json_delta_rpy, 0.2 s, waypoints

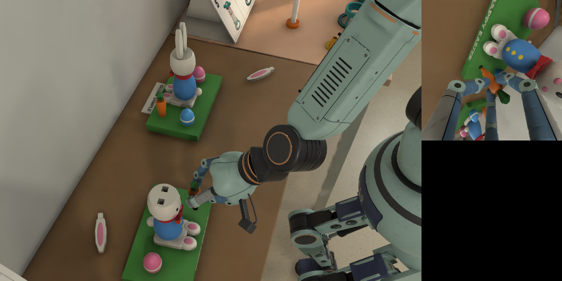R 439 77 84, 60 -17 -78, 75 -21 62, 16, tips 0 -12 144, 17 7 146, -16 8 146. Base. Camera 434 507 807, -3 -61 -79, -100 5 0

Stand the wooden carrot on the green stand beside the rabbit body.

{"arm": {"position": {"x": -0.2, "y": 1.0, "z": -5.2}, "rotation": {"roll": 0.1, "pitch": 1.2, "yaw": -0.4}, "grip": 0.01, "thumb": {"thumb_x": 0.0, "thumb_y": 0.9, "thumb_z": -0.5}, "index": {"index_x": -12.1, "index_y": -2.5, "index_z": -5.1}, "middle": {"middle_x": 12.8, "middle_y": -1.7, "middle_z": -5.2}}, "base": {"forward": -0.3, "left": -0.1, "turn_left": 0.0}}
